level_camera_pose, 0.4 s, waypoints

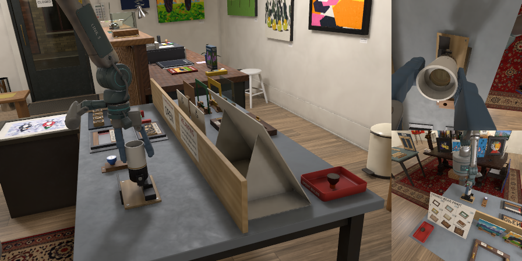R -242 433 940, 0 100 -1, -99 0 -15, 65. Base. Camera 559, -3 36 93, 100 7 0
R440608485500600499401500485065 B500500500

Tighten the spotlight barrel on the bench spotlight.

R441608491501600500428500569045
